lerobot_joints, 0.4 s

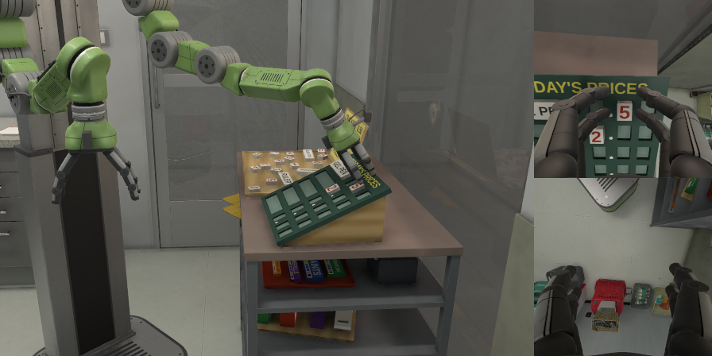R joints 4 -15 74 55 118 151 60, 495 -229 212, 0 0 -100, 61 80 0, 126, tips 18 -74 147, 18 74 147, -18 74 147, -18 -74 147. L joints 9 30 38 23 136 80 -66, 716 385 163, 33 40 -86, 77 -63 0, 39, tips 18 27 146, 18 -27 147, -18 -27 146, -18 27 147. Torso joints 848. Base. Camera 1389 -689 565, -65 69 -32, 73 69 1
{"right_j1.pos": 4.4, "right_j2.pos": -15.0, "right_j3.pos": 73.6, "right_j4.pos": 55.3, "right_j5.pos": 117.5, "right_j6.pos": 150.7, "right_j7.pos": 60.5, "right_grip.pos": 100, "right_thumb_x.pos": 18.4, "right_thumb_y.pos": -73.8, "right_thumb_z.pos": 146.7, "right_index_x.pos": 18.4, "right_index_y.pos": 73.7, "right_index_z.pos": 146.7, "right_middle_x.pos": -18.4, "right_middle_y.pos": 73.7, "right_middle_z.pos": 146.7, "right_ring_x.pos": -18.4, "right_ring_y.pos": -73.7, "right_ring_z.pos": 146.7, "left_j1.pos": 9.0, "left_j2.pos": 29.7, "left_j3.pos": 37.8, "left_j4.pos": 22.7, "left_j5.pos": 135.6, "left_j6.pos": 79.7, "left_j7.pos": -66.5, "left_grip.pos": 31, "left_thumb_x.pos": 18.4, "left_thumb_y.pos": 27.1, "left_thumb_z.pos": 146.3, "left_index_x.pos": 18.4, "left_index_y.pos": -27.4, "left_index_z.pos": 146.7, "left_middle_x.pos": -18.4, "left_middle_y.pos": -26.6, "left_middle_z.pos": 146.4, "left_ring_x.pos": -18.4, "left_ring_y.pos": 26.8, "left_ring_z.pos": 146.5, "t1.pos": 847.5, "forward.pos": 0.0, "left.pos": 0.0, "turn_left.pos": 0.0}

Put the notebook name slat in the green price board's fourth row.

{"right_j1.pos": 4.4, "right_j2.pos": -14.9, "right_j3.pos": 73.5, "right_j4.pos": 55.3, "right_j5.pos": 117.5, "right_j6.pos": 150.7, "right_j7.pos": 60.5, "right_grip.pos": 100, "right_thumb_x.pos": 18.4, "right_thumb_y.pos": -73.8, "right_thumb_z.pos": 146.7, "right_index_x.pos": 18.4, "right_index_y.pos": 73.6, "right_index_z.pos": 146.7, "right_middle_x.pos": -18.4, "right_middle_y.pos": 73.6, "right_middle_z.pos": 146.7, "right_ring_x.pos": -18.4, "right_ring_y.pos": -73.6, "right_ring_z.pos": 146.7, "left_j1.pos": 17.1, "left_j2.pos": 11.9, "left_j3.pos": 59.2, "left_j4.pos": 26.0, "left_j5.pos": 138.8, "left_j6.pos": 89.9, "left_j7.pos": -84.7, "left_grip.pos": 33, "left_thumb_x.pos": 18.4, "left_thumb_y.pos": 28.6, "left_thumb_z.pos": 146.3, "left_index_x.pos": 18.4, "left_index_y.pos": -29.0, "left_index_z.pos": 146.7, "left_middle_x.pos": -18.4, "left_middle_y.pos": -28.7, "left_middle_z.pos": 146.6, "left_ring_x.pos": -18.4, "left_ring_y.pos": 28.6, "left_ring_z.pos": 146.7, "t1.pos": 847.5, "forward.pos": 0.0, "left.pos": 0.0, "turn_left.pos": 0.0}
